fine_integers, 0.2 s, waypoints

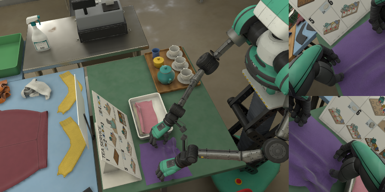R 587 67 28, 2 7 -100, 99 15 3, 30, tips 15 24 125, 21 69 125, 4 69 125, -12 70 122, -28 72 109. L 599 233 30, 2 -5 -100, -99 16 -3, 29, tips 15 -24 124, 21 -69 126, 4 -69 125, -13 -70 122, -28 -72 110. Base. Camera 759 861 1282, -10 -67 -73, -97 22 -7
58742,6734,2845,-20189,-23623,-1100,3006,1488,2411,12453,2106,6940,12545,438,6893,12518,-1241,6987,12184,-2763,7186,10901,59921,23287,3002,20250,-23755,782,2942,1482,-2447,12425,2097,-6874,12581,385,-6905,12544,-1251,-6971,12198,-2792,-7181,10961,0,0,0

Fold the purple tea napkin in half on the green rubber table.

58003,6640,3008,-20299,-23776,-1370,2999,1452,2385,12397,2112,6960,12544,445,6892,12514,-1206,7016,12183,-2755,7198,10898,59168,23381,3063,20289,-23809,1064,2914,1521,-2475,12422,2094,-6882,12579,425,-6953,12579,-1196,-6893,12170,-2785,-7190,10958,1,-1,2
